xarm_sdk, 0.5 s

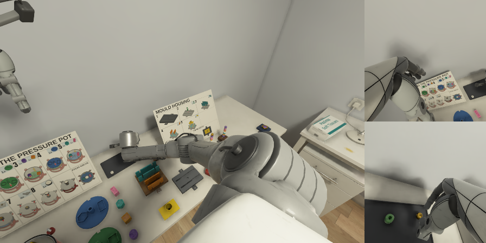R 736 -381 30, 4 -3 -100, 74 -67 5, 10, tips 17 32 122, 18 69 124, 7 47 80, -11 43 71. L 595 -82 604, 0 0 -100, -100 0 0, 104, tips 9 10 133, 25 -112 135, 6 -113 135, -11 -113 131. Base. Camera 110 -68 803, 46 -59 -66, -78 -62 0
right.set_servo_cartesian([735.5, -381.0, 29.6, 177.1, -0.1, 48.1])
right.set_gripper_position(80)
right.move_thumb(16.6, 32.2, 122.3)
right.move_index(17.9, 69.3, 123.8)
right.move_middle(7.1, 46.9, 79.9)
right.move_ring(-10.7, 43.2, 71.2)
left.set_servo_cartesian([595.0, -82.5, 604.0, 179.9, 0.1, -90.0])
left.set_gripper_position(850)
left.move_thumb(8.8, 9.9, 133.1)
left.move_index(24.9, -112.4, 134.9)
left.move_middle(6.5, -112.6, 135.3)
left.move_ring(-11.4, -113.3, 131.3)
base.move(0.0, 0.0, 0.0)

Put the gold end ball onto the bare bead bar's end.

right.set_servo_cartesian([737.6, -379.1, 6.9, 176.9, -0.2, 48.0])
right.set_gripper_position(84)
right.move_thumb(16.2, 32.8, 122.2)
right.move_index(17.8, 69.8, 123.6)
right.move_middle(7.1, 47.1, 79.7)
right.move_ring(-10.7, 43.3, 70.6)
left.set_servo_cartesian([595.0, -82.4, 604.1, 179.9, 0.1, -90.0])
base.move(0.1, 0.0, 0.0)
